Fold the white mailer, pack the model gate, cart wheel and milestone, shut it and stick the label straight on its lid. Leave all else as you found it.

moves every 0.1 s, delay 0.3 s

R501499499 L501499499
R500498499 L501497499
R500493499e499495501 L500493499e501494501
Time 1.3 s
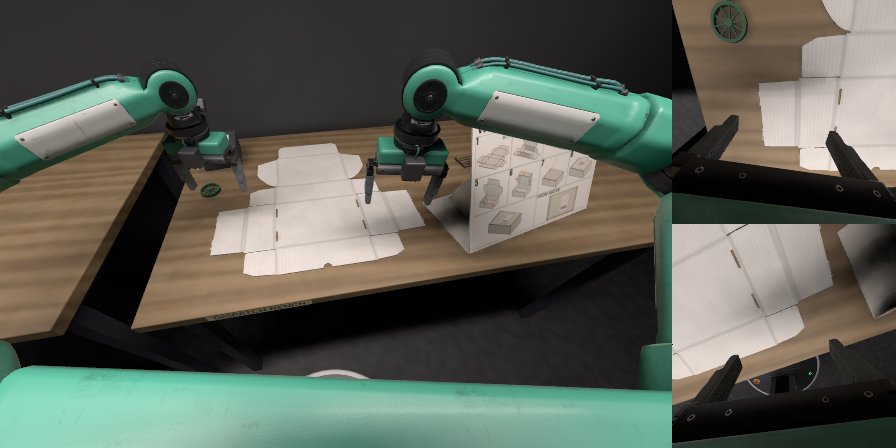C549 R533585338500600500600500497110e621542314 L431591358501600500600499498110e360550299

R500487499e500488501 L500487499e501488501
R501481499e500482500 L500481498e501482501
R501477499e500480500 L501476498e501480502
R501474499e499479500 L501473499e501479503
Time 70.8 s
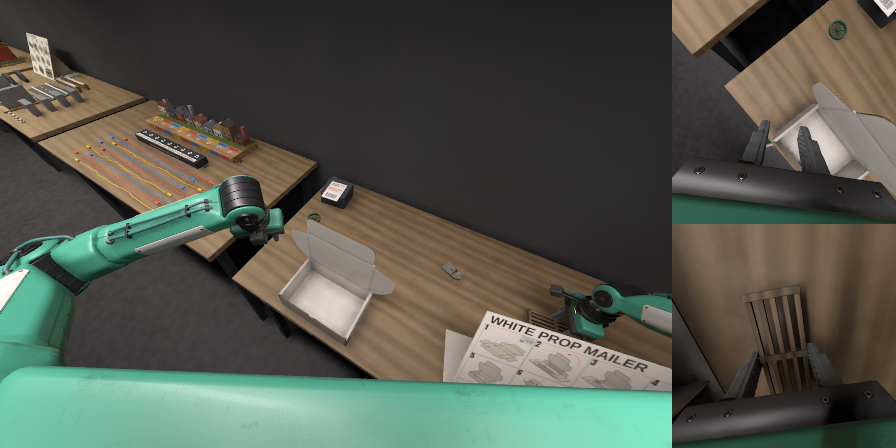C549 R669687308500600500541500591057e662569240 L455627347494595531598500517035e371594301

hold
hold
R498498498
hold
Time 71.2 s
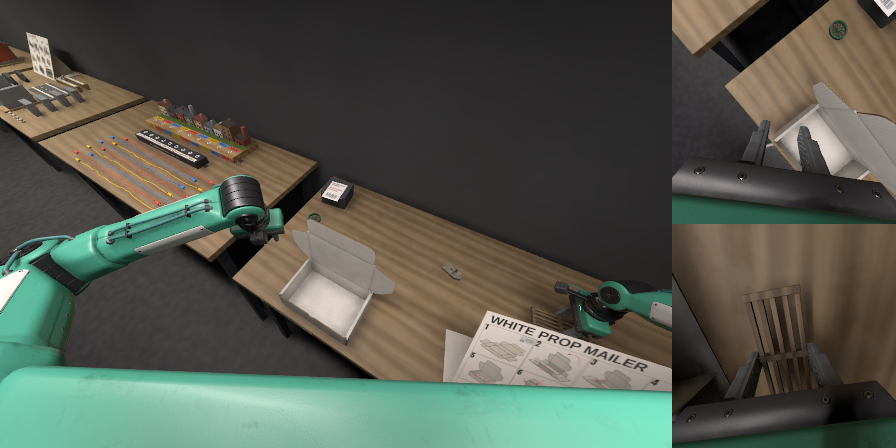C549 R669685308500600500541500591057e662568239 L455627347494595531598500517035e371594301

R499499498
hold
hold
hold
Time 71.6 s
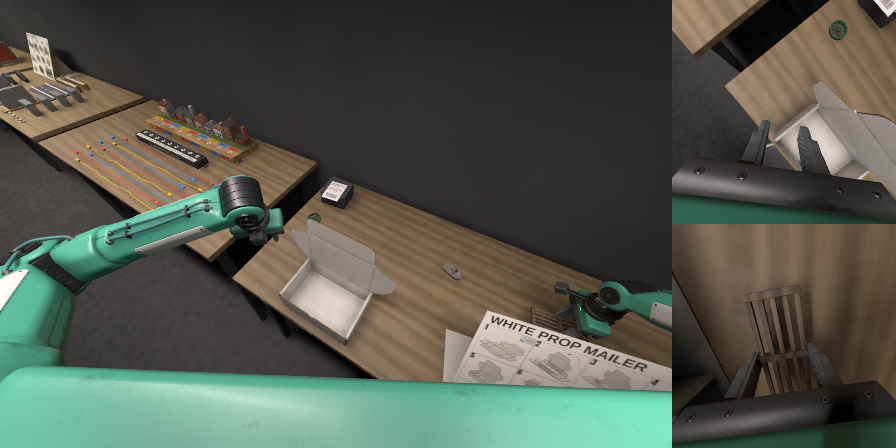C549 R669685308500600500541500591057e662568239 L455627347494595531598500517035e371594301

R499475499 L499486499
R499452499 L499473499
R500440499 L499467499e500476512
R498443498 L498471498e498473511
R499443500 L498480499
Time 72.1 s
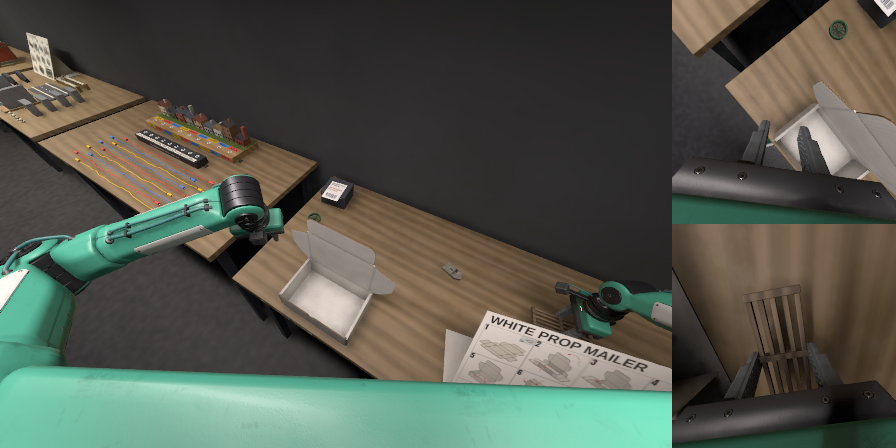C549 R669682307500600500541500591057e663565238 L455625347494595531598500517035e371593302

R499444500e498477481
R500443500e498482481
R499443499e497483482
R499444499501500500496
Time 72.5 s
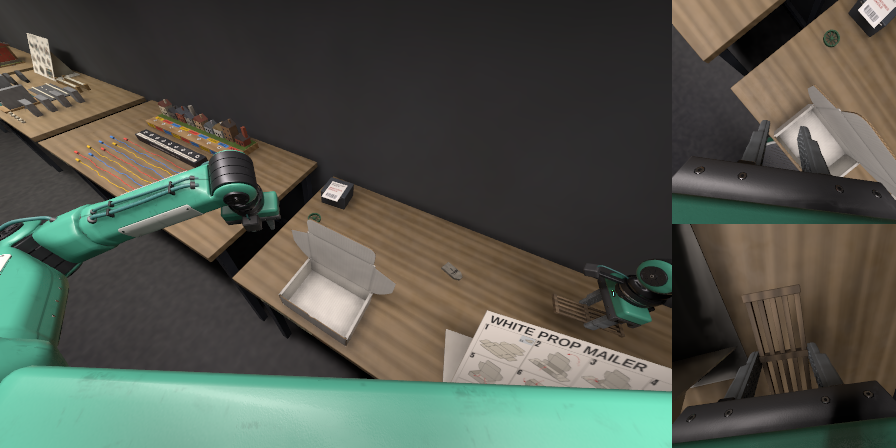C549 R669657308500600500541500591058e663551230 L454613347494595531598500517035e371585306

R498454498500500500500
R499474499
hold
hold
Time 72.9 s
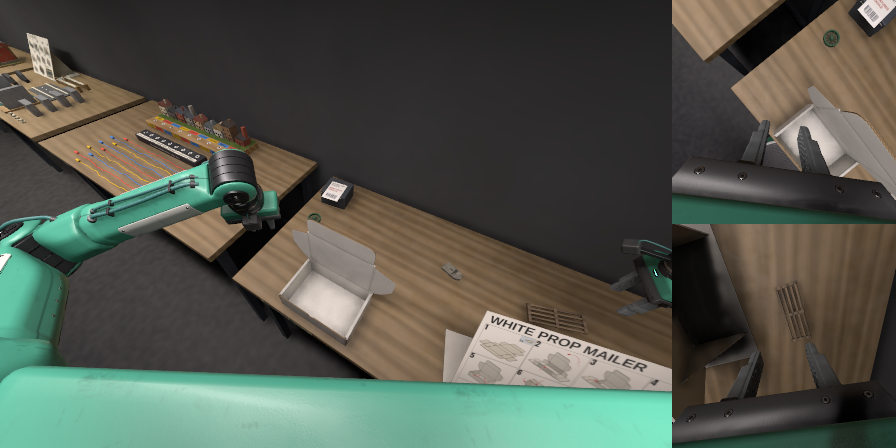C549 R669630308501600501541499591050e661541220 L455613347494595531598500517035e371585306

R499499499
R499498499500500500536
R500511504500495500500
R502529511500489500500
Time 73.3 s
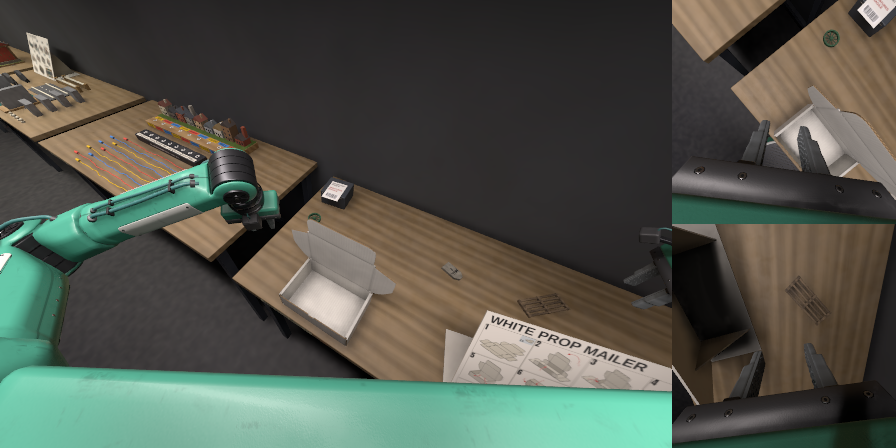C549 R669627308500600500541500591050e661541220 L455613347494595531598500517035e371585306

R503542516500485500500
R504544518500484499500
R503543517500484499500
R503541516501484500500
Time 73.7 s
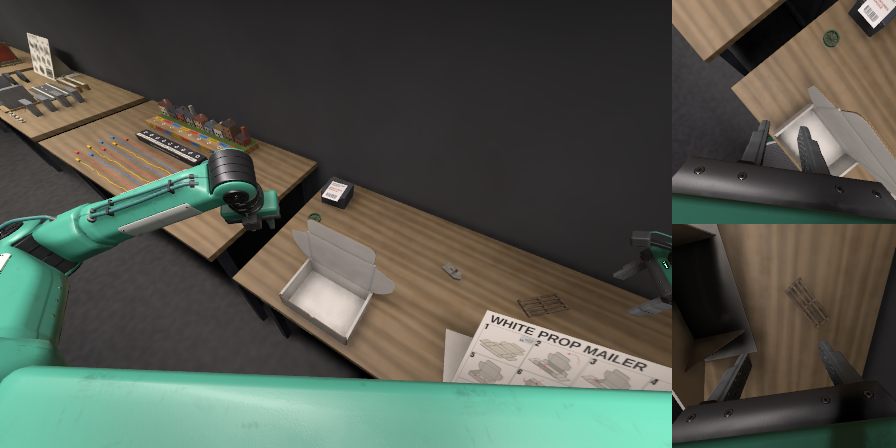C549 R670632310500600500534500594086e662545224 L455613347494595531598500517035e371585306

R503542515501484500500
R503542516500484499500
R503542517500484499500
R504542517500484500500
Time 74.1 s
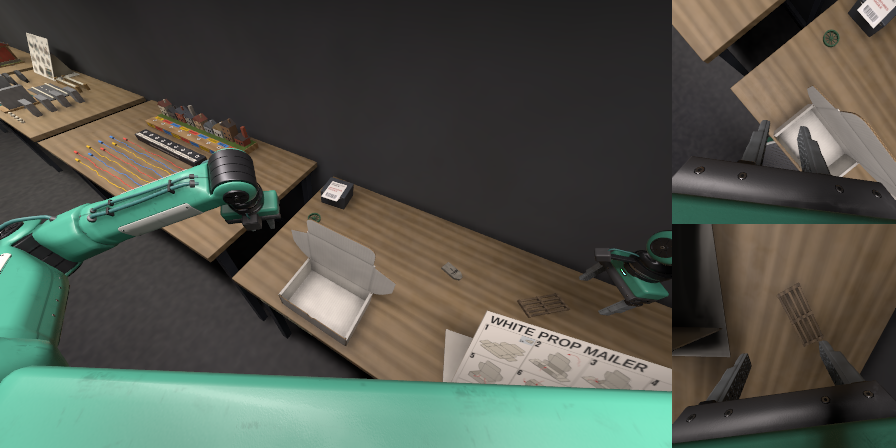C549 R672652318500600500511500599086e663557234 L455613347494595531598500517035e371585305

R502529511500489500500
R500511504
R500499499501499499500
hold
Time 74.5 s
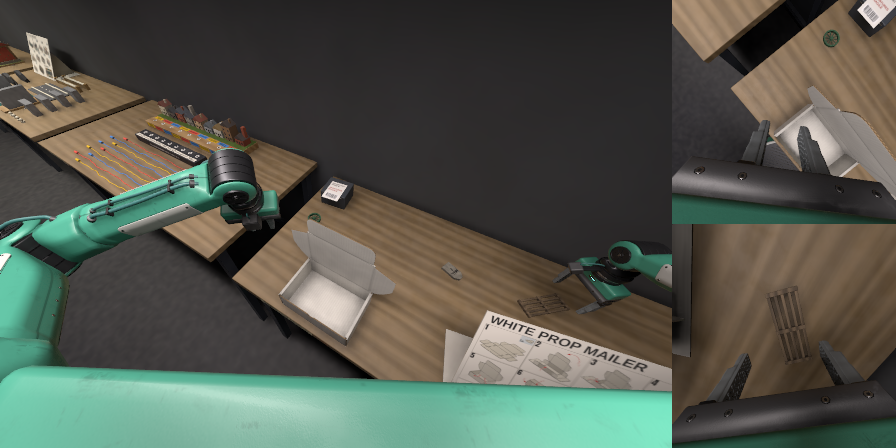C549 R674670325499600499487500599086e661571244 L455613347494595531598500517035e371585305

R499499499
R500512500
R500529501
R500540500
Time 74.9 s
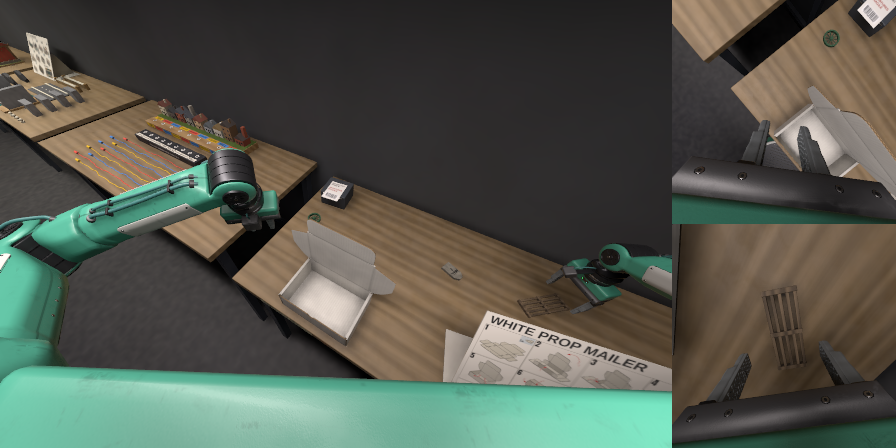C549 R674674326500600500482500598086e661573246 L455613347494595531598500517035e371585306

R500542500e491525517
R500532500
R499518500
R499508499
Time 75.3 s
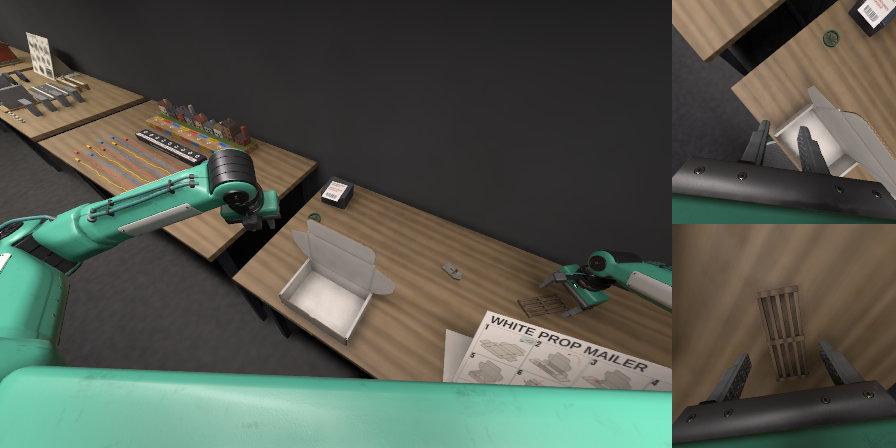C549 R674685327500600500482500598086e659580250 L455613347494595531598500517035e371585306

hold
hold
R499501499500500500496
hold
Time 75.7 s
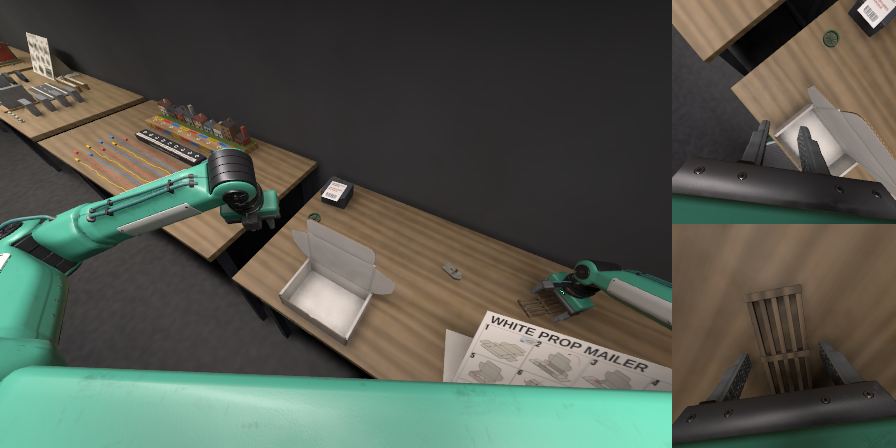C549 R675694327500600500482500598086e657585253 L455613347494595531598500517035e371584306

hold
R499501499500500500496
hold
R499501499500500500496
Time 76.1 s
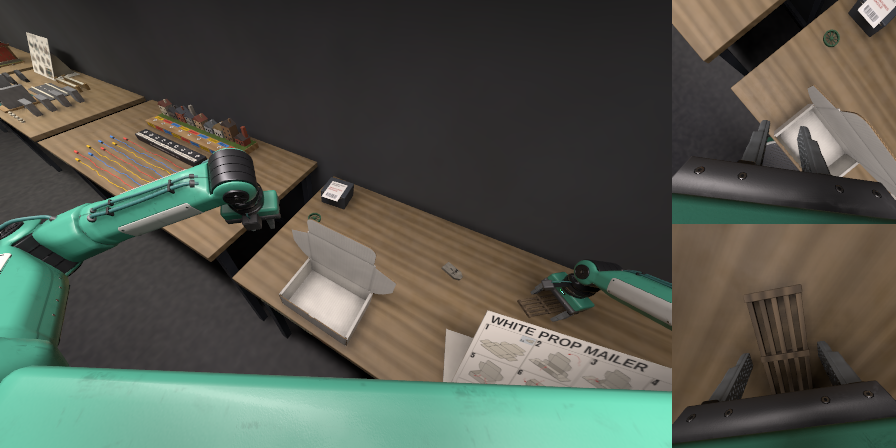C549 R675694327500600500482500598081e657585254 L455613347494595531598500517035e371585306

hold
R499501498500500500496
hold
R499501498500500500496
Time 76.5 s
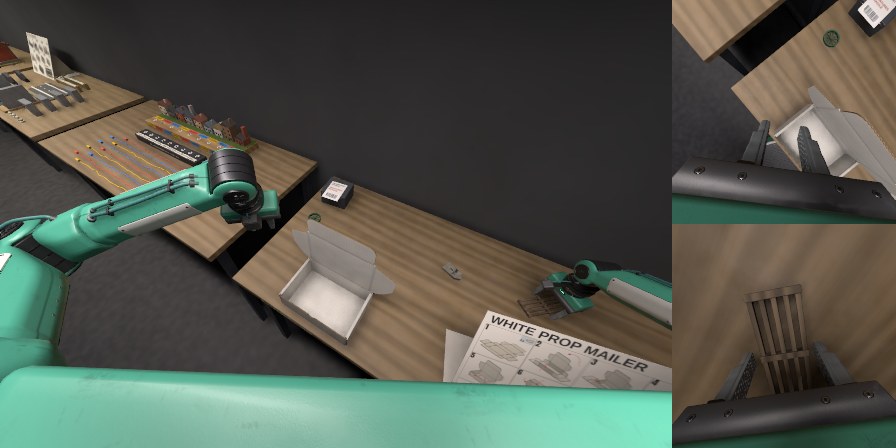C549 R675694327500600500482500598073e657586254 L455613347494595531598500517035e371585306

hold
R499501499500500500496
hold
R499501499500500500496
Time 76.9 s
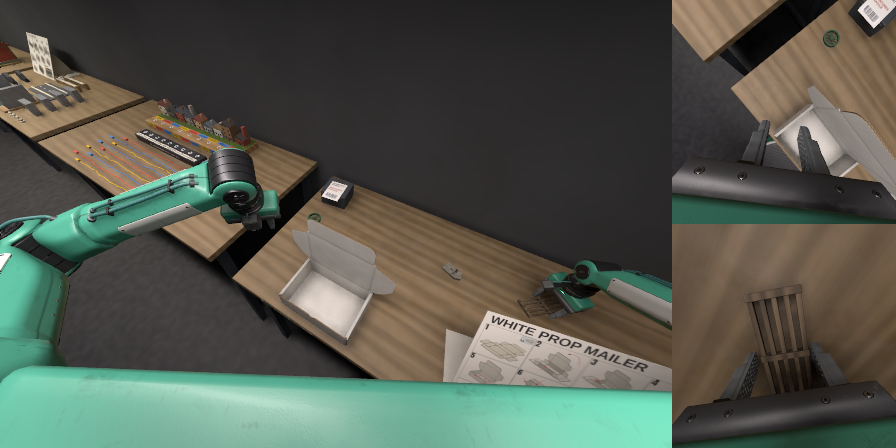C549 R675694327500600500482500598065e657585253 L455613347494595531598500517035e371585306

hold
R499501499500500500496
hold
hold
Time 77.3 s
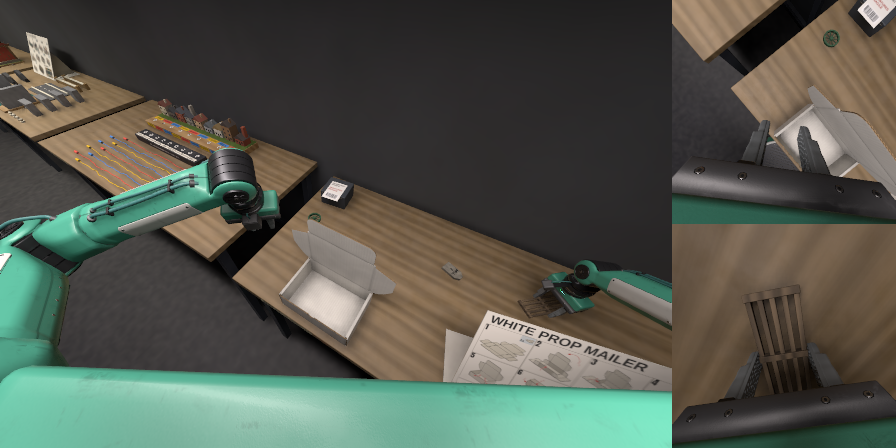C549 R675694327500600500482500598057e657585254 L455613347494595531598500517035e371585306

R499500499
R499487499
R499469499
R500467499
R499482499
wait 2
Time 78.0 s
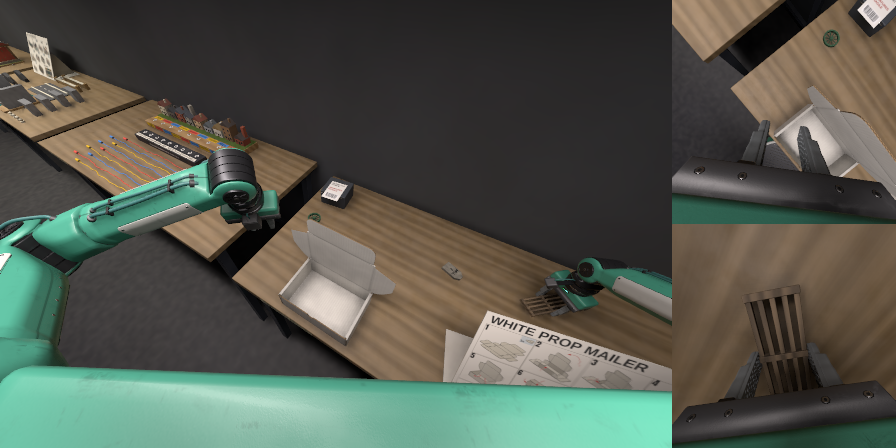C549 R674689327500600500482500598057e658582251 L455613347494595531598500517035e370584305

hold
hold
R498475497
R496452496
